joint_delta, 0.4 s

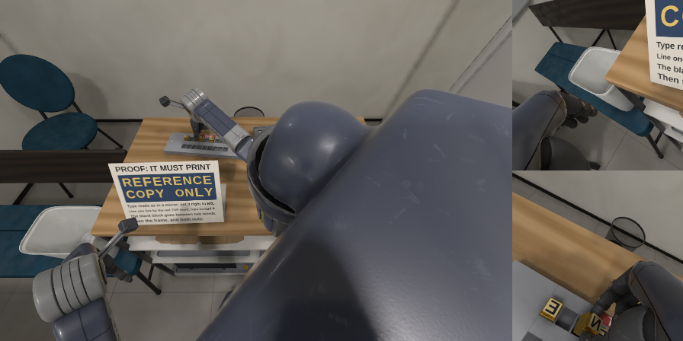R joints 54 45 -42 67 14 -76 55, 559 -495 44, 12 23 -97, 42 -89 -16, 8, tips 16 30 125, 16 63 126, 6 44 67, -10 41 60, -22 41 54. L joints -34 17 -6 109 -21 -95 33, 428 3 97, 0 0 -100, -100 0 0, 96, tips 15 12 123, 21 -106 124, 4 -106 125, -13 -107 122, -28 -104 102. Torso joints 587. Base. Head -62 54. Camera 67 -67 639, 27 -52 -81, -88 -47 0

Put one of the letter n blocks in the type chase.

R448518451473399463548492t501507499i501494498m500500501r500500500l500500500 L499500500500499499501500 B500500500 E501500
